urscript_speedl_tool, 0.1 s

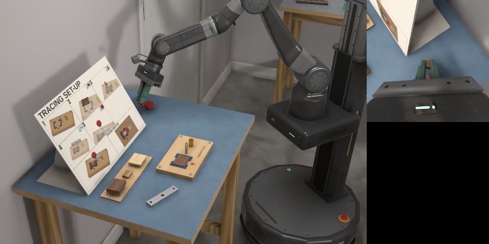R -160 960 1616, -36 88 -30, -63 0 77, 11. Base. Camera 1030, 0 55 84, 100 0 0

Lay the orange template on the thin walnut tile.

speedl(in_tool([0.079, -0.180, -0.097, -0.44, 0.01, 0.89]), a=5)
rq_move(239)
set_base([0.000, 0.000, 0.00])
